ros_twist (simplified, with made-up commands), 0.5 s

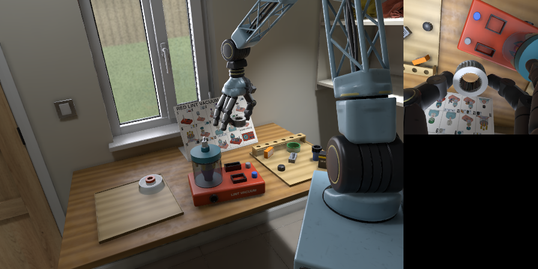R 492 -369 289, 1 -1 -100, 58 81 0, 51, tips 0 -39 176, 30 95 177, 0 35 178, -30 95 176. Base. Camera 119 649 699, 44 -80 -40, -89 -44 -10

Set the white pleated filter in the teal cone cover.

twist: {linear: {x: 0.128, y: 0.176, z: 0.049}, angular: {x: 0.01, y: 0.01, z: -0.09}}
gripper: {position: 0.036}
thumb: {thumb_x: 0.000, thumb_y: 0.000, thumb_z: 0.000}
index: {index_x: 0.000, index_y: 0.000, index_z: 0.000}
middle: {middle_x: 0.000, middle_y: 0.000, middle_z: 0.000}
ring: {ring_x: 0.000, ring_y: 0.000, ring_z: 0.000}
cmd_vel: {linear: {x: 0.000, y: 0.000}, angular: {z: 0.000}}
